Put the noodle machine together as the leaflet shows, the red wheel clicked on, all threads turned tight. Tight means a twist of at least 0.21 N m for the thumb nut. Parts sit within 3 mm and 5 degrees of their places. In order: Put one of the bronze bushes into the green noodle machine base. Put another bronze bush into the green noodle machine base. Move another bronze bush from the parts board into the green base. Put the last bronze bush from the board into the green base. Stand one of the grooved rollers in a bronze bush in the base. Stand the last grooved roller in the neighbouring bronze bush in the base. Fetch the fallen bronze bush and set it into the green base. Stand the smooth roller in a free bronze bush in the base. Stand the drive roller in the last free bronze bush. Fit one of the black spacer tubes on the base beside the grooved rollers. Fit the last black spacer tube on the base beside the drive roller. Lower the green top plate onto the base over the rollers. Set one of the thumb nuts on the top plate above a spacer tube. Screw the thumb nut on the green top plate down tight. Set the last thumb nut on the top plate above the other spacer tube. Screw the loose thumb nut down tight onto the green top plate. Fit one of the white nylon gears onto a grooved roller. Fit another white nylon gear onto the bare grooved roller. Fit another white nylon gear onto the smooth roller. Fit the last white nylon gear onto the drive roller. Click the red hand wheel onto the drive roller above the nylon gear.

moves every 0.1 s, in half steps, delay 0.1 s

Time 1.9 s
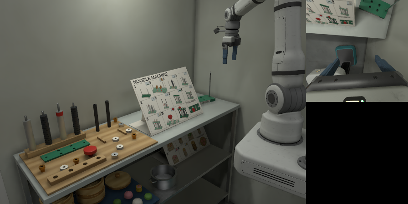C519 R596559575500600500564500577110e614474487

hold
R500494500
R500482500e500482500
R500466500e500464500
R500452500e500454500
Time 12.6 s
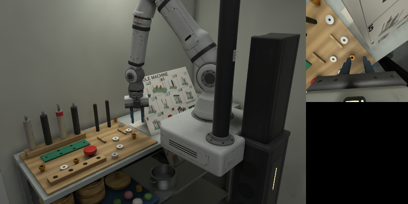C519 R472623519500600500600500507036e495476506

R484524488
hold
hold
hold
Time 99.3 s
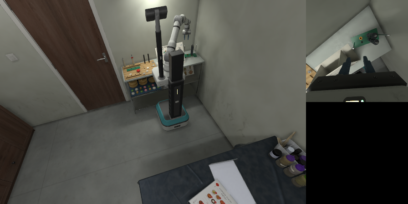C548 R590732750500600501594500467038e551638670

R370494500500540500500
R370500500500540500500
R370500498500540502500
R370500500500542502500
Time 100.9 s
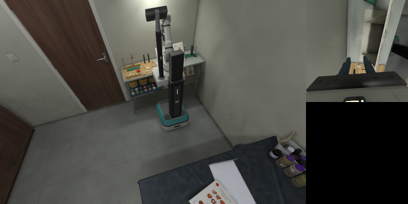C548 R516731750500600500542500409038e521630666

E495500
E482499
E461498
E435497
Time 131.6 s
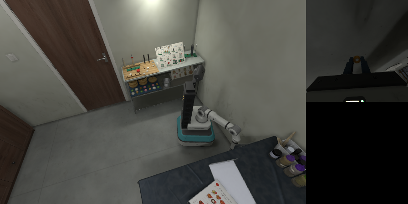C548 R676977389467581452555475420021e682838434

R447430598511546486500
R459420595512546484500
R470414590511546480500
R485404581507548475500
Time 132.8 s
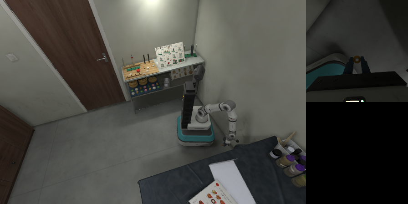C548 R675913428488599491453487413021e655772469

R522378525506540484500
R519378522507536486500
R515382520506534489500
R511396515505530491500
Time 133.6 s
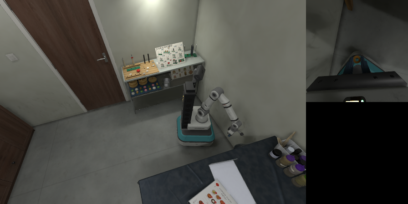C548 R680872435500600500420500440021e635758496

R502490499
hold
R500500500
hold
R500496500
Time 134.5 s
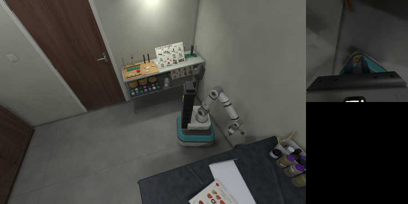C548 R680868435500600500419500441021e635755497

R500464500e500464500
R500458500e498458501
R500452500e498456501
R500446500e495456504
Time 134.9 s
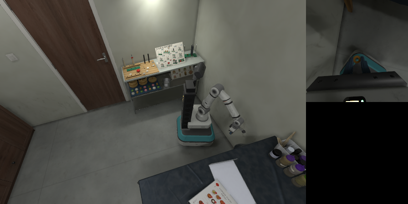C548 R680859435500600500419500441021e635747497

R500450500e497456503
R500454500e498456501
R500456500e500456500
R500456500e500456500
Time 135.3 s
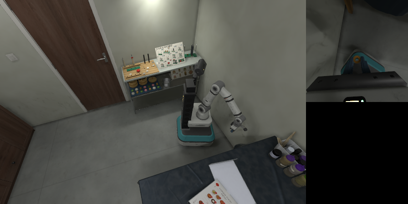C548 R680849435500600500419500441021e634737497

R500456500e500456500
R500456500e500456500
R500456500e498456501
R500458500e500458500
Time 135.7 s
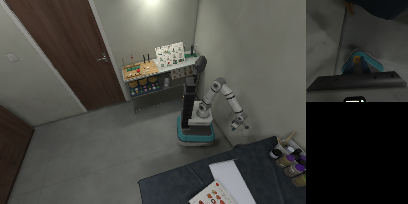C548 R680839435500600500419500441021e634728497

R500460500e500458500
R500458500e500458500
R500458500e500458500
R500458500e500458500
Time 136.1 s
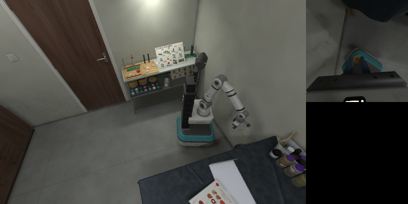C548 R680831435500600500419500441021e634719497

R500458500e500458500
R500458500e500458500
R500460500e500458500
R500456500e498458501
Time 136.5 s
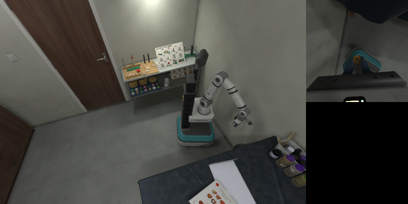C548 R680822435500600500419500441021e634711497

R500456500e498458501
R500456500e500458500
R500460500e499458498
R500460500e500458500
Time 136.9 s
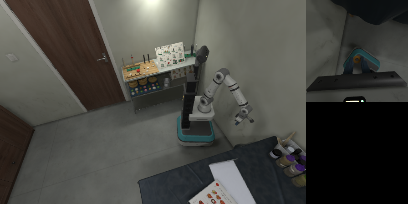C548 R680812435500600500419500441021e634702497

R500460500e500458500
R500456500e500458500
R500458500e500458500
R500456500e498458501
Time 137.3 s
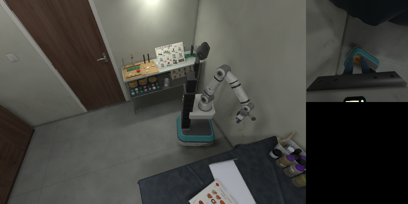C548 R680804435500600500419500441021e634693497

R500460500e500458500
R500458500e500458500
R500458500e500458500
R500458500e500458500
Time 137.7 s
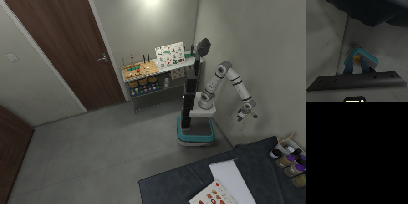C548 R680795435500600500419500441021e634684497

R500460500e500458500
R500458500e500458500
R498456501e500458500
R500456500e498456501
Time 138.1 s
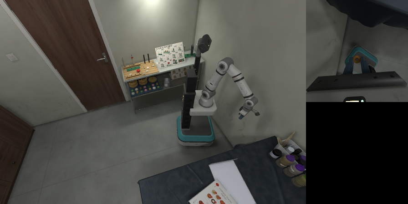C548 R680786435500600500419500441021e634675497

R500458500e500458500
R500460500e500458500
R500460500e500458500
R500460500e501458497
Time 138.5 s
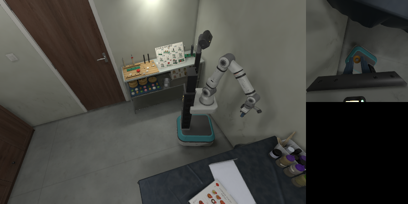C548 R680777435500600500419500441021e634666497

R500466500e502458495
R500472500e504464494
R500480500e501476497
R500486500e500486500
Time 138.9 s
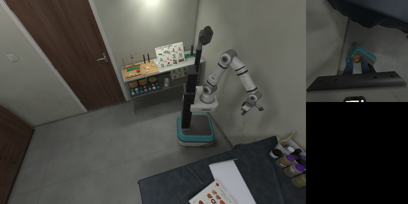C548 R680772435500600500419500441021e635659496

hold
hold
hold
hold
R500496500
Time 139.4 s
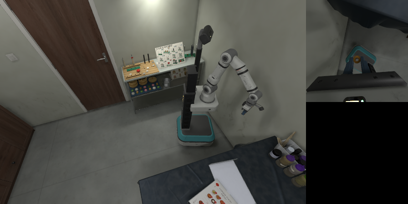C548 R680771435500600500419500441021e635658496

R500488500e498490501
R500478500e500478500
R500466500e500466500
R500456500e498460501
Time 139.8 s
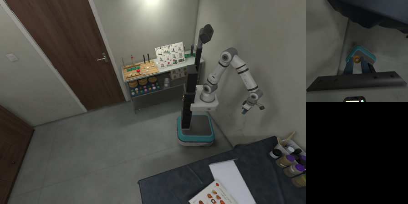C548 R680767435500600500419500441021e635654497

R500446500e495456504
R500448500e497456503
R500454500e498456501
R500458500e500456500
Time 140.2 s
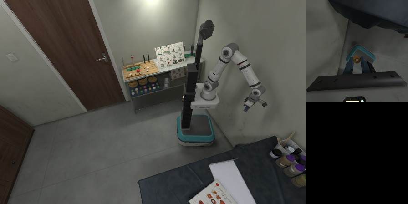C548 R680755435500600500419500441021e634645497

R500458500e500456500
R500456500e500458500
R500456500e498458501
R500458500e500458500
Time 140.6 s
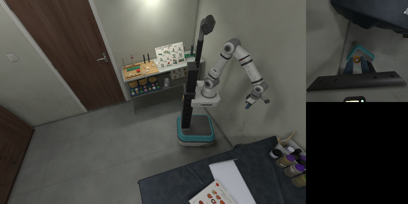C548 R680747435500600500419500441021e634636497

R500458500e500458500
R500460500e500458500
R500458500e498458501
R498458501e500458500
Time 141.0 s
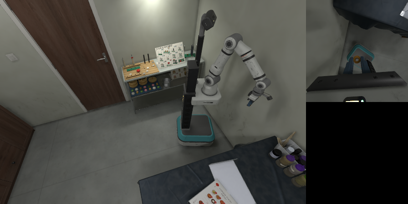C548 R680737435500600500419500441021e634627497

R500458500e500458500
R500458500e500458500
R500460500e501458497
R500466500e504458494
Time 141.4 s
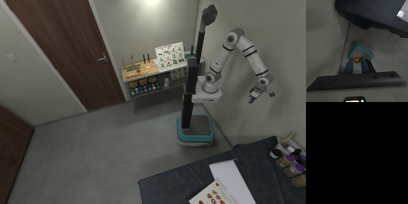C548 R680729435500600500419500441021e634618497

R500480500e504468494
R500492500
hold
hold
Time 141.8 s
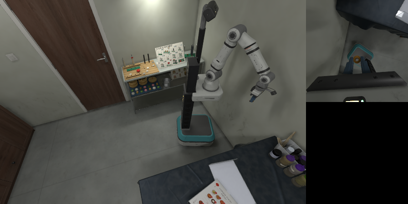C548 R680727435500600500419500441021e635614496

hold
hold
hold
B497500505
B492500513
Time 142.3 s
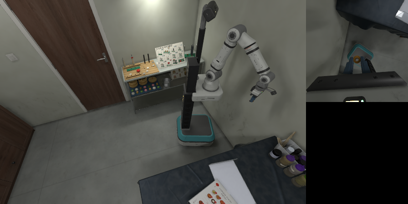C548 R680727435500600500419500441021e635614497

B486500525
B480499539
B475499552
R501500502 B470499563
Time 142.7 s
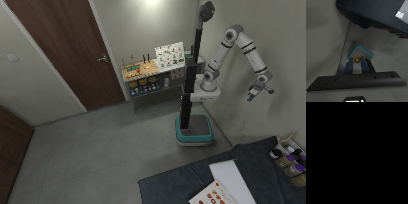C548 R676727440500600500424500435021e628614498

B465498574
B460497584
R498498501 B457497594
R500498502500498500500 B454496601
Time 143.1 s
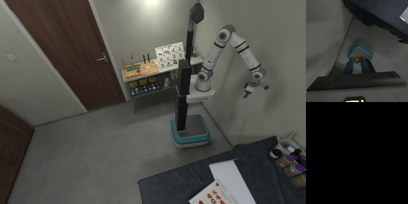C548 R670727452500600500435500424021e614614501

B452495611
B449493616
B447492620
B447493622
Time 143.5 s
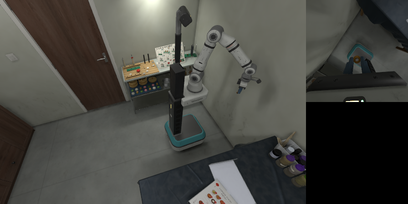C548 R662727464500600500452500412021e595614501

B448492625
R502500506500500500500 B445487622
R499500492 B445487614
B450494597
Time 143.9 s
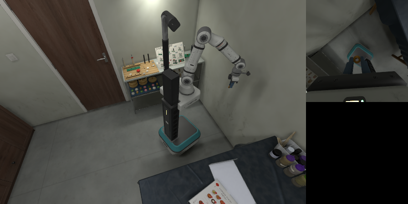C548 R648727485500600502483502401021e576614499

B452492593
B451487579
R501500479 B456491568
B462495559
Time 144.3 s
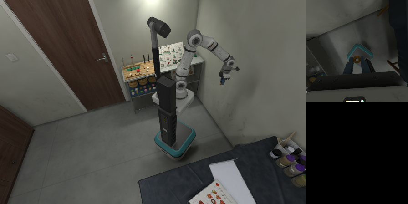C548 R635727495499600502505502400021e558614494

B465491548
B468489539
R507502488 B474492534
B478492527
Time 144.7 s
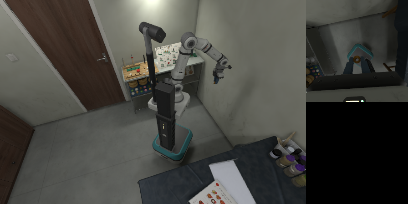C548 R623727501499600501520501402021e548614487

R499500504498502499500 B483490516
B489490507
hold
hold
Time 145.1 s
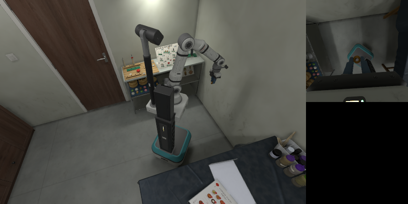C548 R619727501500600501522501403021e545614484

hold
R501498496
hold
hold
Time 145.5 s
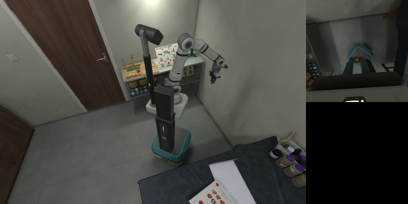C548 R620727501500600500522500403021e545614484

hold
hold
hold
hold
hold
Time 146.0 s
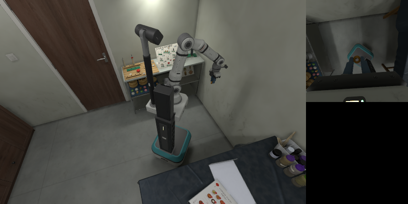C548 R620727501500600500522500403021e545614484

B501500501
B504500503
B509500507
B514500513
B519500520
